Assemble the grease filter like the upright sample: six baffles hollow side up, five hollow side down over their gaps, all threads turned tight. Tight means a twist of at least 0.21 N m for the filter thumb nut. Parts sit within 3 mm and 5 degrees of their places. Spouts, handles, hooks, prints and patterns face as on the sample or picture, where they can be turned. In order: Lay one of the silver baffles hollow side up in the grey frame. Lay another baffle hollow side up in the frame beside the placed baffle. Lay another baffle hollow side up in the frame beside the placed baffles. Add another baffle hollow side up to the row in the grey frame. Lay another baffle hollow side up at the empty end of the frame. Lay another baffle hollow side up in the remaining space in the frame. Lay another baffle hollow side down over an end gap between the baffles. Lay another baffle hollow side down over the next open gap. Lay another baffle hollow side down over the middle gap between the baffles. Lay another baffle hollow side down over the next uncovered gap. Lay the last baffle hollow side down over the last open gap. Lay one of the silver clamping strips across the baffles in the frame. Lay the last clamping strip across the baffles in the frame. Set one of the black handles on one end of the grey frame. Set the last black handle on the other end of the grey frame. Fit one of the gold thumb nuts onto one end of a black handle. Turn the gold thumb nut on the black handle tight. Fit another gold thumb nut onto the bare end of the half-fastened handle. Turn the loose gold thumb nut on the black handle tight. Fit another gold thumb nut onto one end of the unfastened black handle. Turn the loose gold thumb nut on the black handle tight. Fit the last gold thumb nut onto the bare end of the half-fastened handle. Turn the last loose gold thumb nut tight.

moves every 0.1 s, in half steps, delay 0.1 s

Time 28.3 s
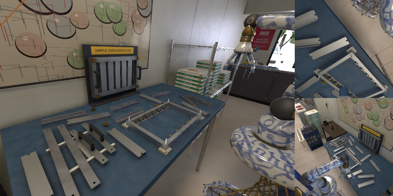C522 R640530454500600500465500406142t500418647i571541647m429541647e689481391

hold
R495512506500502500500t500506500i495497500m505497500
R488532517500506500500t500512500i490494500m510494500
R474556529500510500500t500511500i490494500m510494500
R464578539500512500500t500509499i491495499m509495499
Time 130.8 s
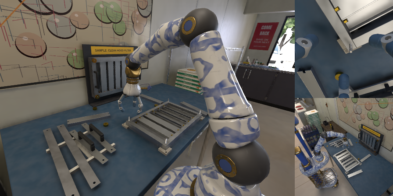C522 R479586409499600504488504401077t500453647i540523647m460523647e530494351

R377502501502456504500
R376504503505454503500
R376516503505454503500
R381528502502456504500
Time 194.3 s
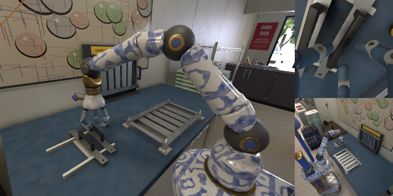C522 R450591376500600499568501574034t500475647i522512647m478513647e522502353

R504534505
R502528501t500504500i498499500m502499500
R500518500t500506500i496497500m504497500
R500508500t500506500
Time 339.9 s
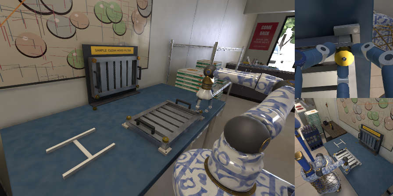C522 R593597436501600500522500402025t500478648i516510647m481509648e646539376

R495500497t500512495
R495500497499502502500t500514494i487492493m517492492
R495500497499522502500t500521490i480487487m525487485e500502500
R495500497499546502500t500524487i475485483m529485481
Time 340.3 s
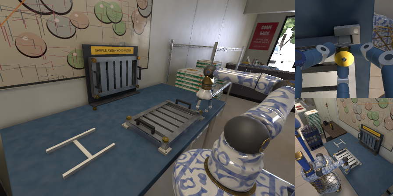C522 R593597436500600500519500402024t500479648i516509646m482509647e646539376

R495500497499572502500e498484496
R496498500500594500500i473489483m526484482
R497498501500604500500t500521489i471492483m523482483e493474496
R497498498499608502500t500520490i469494482m521479483
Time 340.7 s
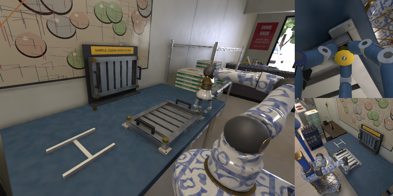C522 R592597436500600500463501407020t500482646i518503646m488513646e645534375

R498498499499606502500i468497482m519476483
R496498500498606499500i468499483m517472483e489468495
R494496501500608500500i469501484m515469483
R495496504500608500500t501521489i473498485m512468484e486466496
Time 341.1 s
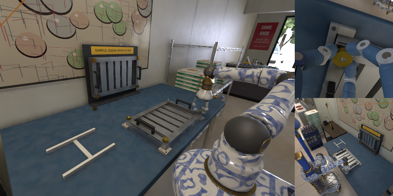C522 R592597435500600500409500459018t500482646i514504645m492516645e643528373

R497498505500608500500
R499498506500606500500t501522488m514468482e482466496
R500498507500606500500t501522488i477497486
R501498506500608500500e480466495
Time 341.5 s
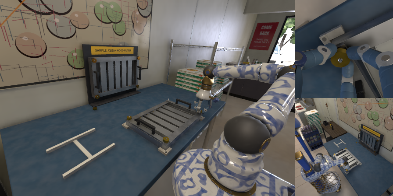C522 R591597435500600500410500543017t500480647i509507644m487513646e640520372

R502498504500608500500t501523488i480496488m516469481
R505498503500608500500e478464494
R506498501500608500500t501523488i483495489
R506498499500608500500e474462493
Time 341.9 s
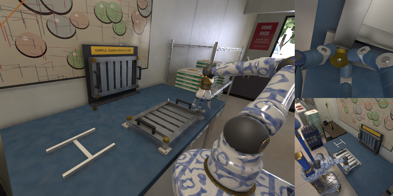C522 R591597436500600500457500590017t500480647i508508644m486513646e635513371

R504498498500608500500
R504498498499604502500
R502498497499580502500t501524487i484496490m518468480e478476494
R503498495500556500500
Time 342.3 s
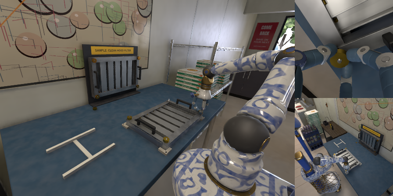C522 R592597436500600500529500596017t500481646i508508643m487514646e629506370

R501498494500542500500
R501498494498538499500t501522488i483498491
R501498498500486500500t501523487e506506501
hold
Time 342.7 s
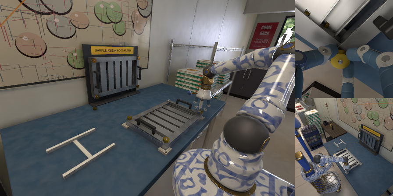C522 R592597436501600500551500586017t500482646i509507644m488515646e628505370

Rt501521488i483498491
hold
hold
R500498496500512500500
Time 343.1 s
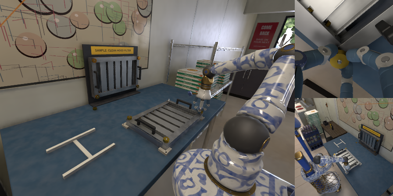C522 R592597437500600501540499592016t500482646i508508643m486514646e628505370

R500498496500522500500
R500498496500526500500
R500498496499526502500t501522488i484499492
R500498496499522502500
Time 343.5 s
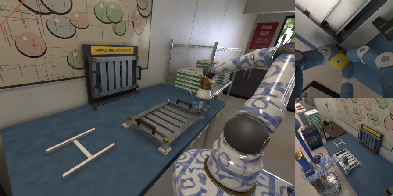C522 R592597437500600501551499586017t500482646i508507644m487515646e627504370

R501498498500498500500
hold
hold
hold
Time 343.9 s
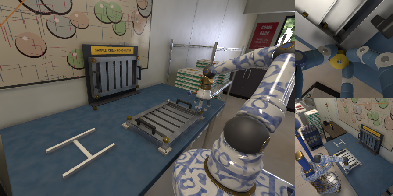C522 R592597437500600501551499586016t500482646i508507644m487515646e627504370

hold
R502498497500488500500t501518491i489497494m515472485
R504498493500474500500t500507497i495500498m508492496
R508498491497462501500t500499500i501500500m500501500e519514495
R511498490497456501500i501500500m499501500e524518496
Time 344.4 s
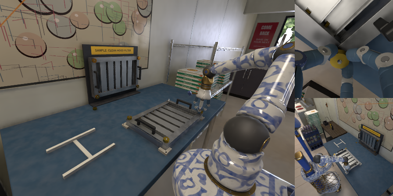C522 R592597436500600501539499592018t500481646i509508644m486516647e628505370

R512498491500460500500t500498500i501500499m498500500e520514494
R509500494500470500500t500502499i502497500m499492499e513510494
R505500496500484500500t500505498i496494498m504490497e507506497
Rt500508497i491491496m509489495
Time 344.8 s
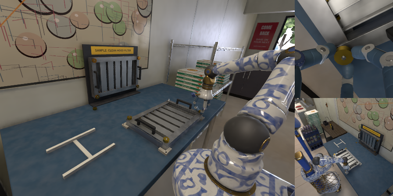C522 R593596435500600500513500599023t500480646i515512646m485512646e632508369

Rt500509497i488490495m510491495
Ri489491494
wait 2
R502500497498504499500t500513493i482487489m516488490
R502500497498510499500t500520489i475483482m524484483
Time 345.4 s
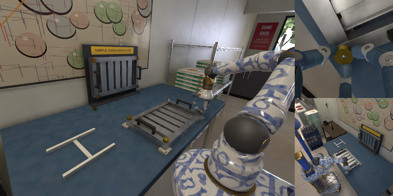C522 R593596435500600500513500599021t500481646i514511646m486512646e632508369

R502500497500518500500i474482481
R502500497500526500500m523483484
R500500496500534500500i474483482m521482485
R499500497498538499500i473484482e489488498
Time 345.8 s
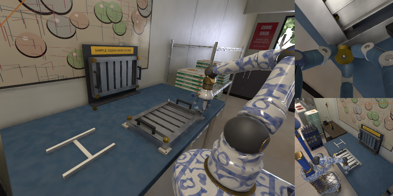C522 R594597435500600500530500596020t500482646i516510646m489514645e630506368

R499500497498540499500
R499500497500540500500i470487482m517480486
R499500497500530500500
R499500497500520500500i468489481m514477487
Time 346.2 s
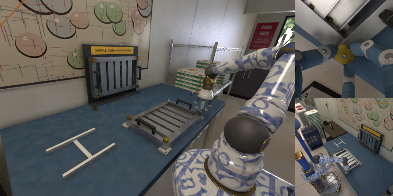C522 R594597435500600500551500586021t500481646i517507646m492516645e627503368

R501500498498516499500
R502500497498514499500i470491481m515475485
R503500495500514500500
R503500495500514500500t501520490i470493482m515473485e499496497
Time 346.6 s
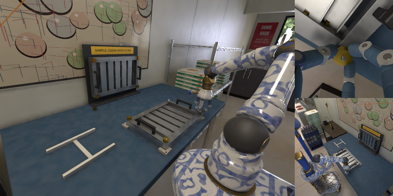C522 R593597435499600500559500581020t500482646i515506646m491516645e626502368

R503500495498522499500
R503500495498530499500t501520490i469495482m514471485
R504500493500526500500t501520489m513470484
R504500493500518500500t501520489i468497481m512469484
